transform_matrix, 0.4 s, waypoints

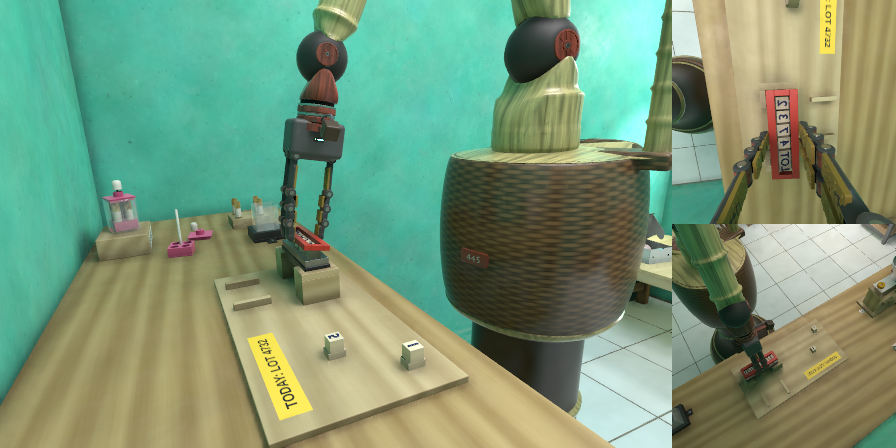R 494 -129 115, 17 -3 -98, 97 -18 17, 43. Camera 811 464 295, -52 -81 -26, -83 55 -4
matrix: 0.185 0.968 0.170 0.494 0.983 -0.183 -0.032 -0.129 0.000 0.173 -0.985 0.115; gripper: 0.043

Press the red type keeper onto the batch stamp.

matrix: 0.187 0.981 0.043 0.497 0.982 -0.186 -0.012 -0.129 -0.004 0.045 -0.999 0.109; gripper: 0.034
